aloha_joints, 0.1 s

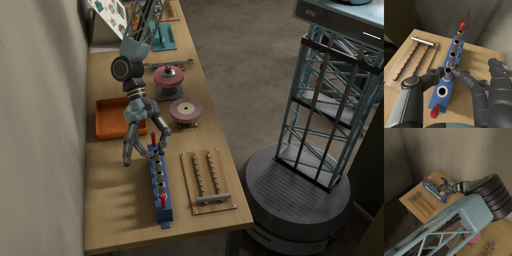R joints 52 75 27 83 28 44 -43, 745 -211 976, 28 69 -67, 93 -37 1, 11, tips 0 -18 175, 30 99 175, 0 16 177, -30 95 176. Torso joints 791. Camera 1247 427 1884, -51 -48 -71, -68 73 -1
[0.903, 1.307, 0.475, 1.453, 0.488, 0.769, -0.742, 0.07, 0.000, -0.018, 0.175, 0.030, 0.099, 0.175, 0.000, 0.016, 0.177, -0.030, 0.095, 0.176, 0.791]

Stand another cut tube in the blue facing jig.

[0.902, 1.307, 0.475, 1.453, 0.488, 0.769, -0.742, 0.08, 0.000, -0.019, 0.175, 0.030, 0.099, 0.175, 0.000, 0.017, 0.177, -0.030, 0.094, 0.177, 0.791]
